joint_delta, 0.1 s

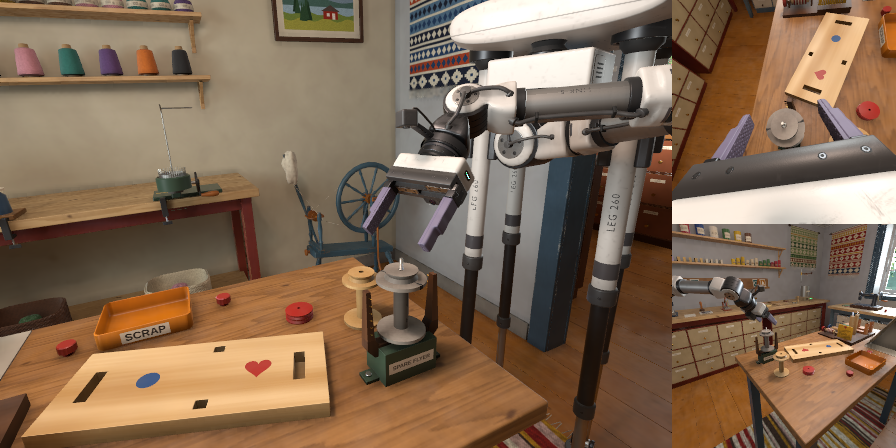R joints -73 101 79 140 118 69 -73, 707 -3 218, 72 -5 -69, -7 -100 1, 90. Torso joints 637. Base. Camera 1096 280 385, -66 -69 -30, -71 70 -5

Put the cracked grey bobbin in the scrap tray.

R478476534518561477510500 B500500500
